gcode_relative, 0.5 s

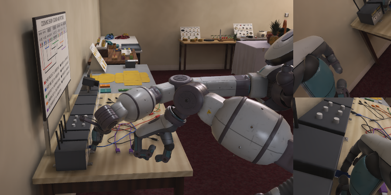R 1008 -124 33, 30 -4 -95, -10 -99 1, 0, tips 23 43 133, 28 70 135, 9 56 78. L 783 381 233, 0 0 -100, -93 37 0, 6, tips 24 -39 133, 26 -77 135, 9 -54 93. Base. Camera 871 1211 702, -8 -95 -30, -100 9 0

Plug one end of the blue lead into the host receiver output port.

T1 G91 G1 X-4.3 Y-0.3 Z0.8 A0.3 B0.1 C0.1 S0.0
T1 M100 (thumb) -0.2 -2.1 1.6
T1 M100 (index) -0.6 2.3 2.0
T2 G91 G1 X0.0 Y0.0 Z0.0 A0.0 B0.0 C0.0 S5.5
M100 (base) 0.3 0.1 0.0
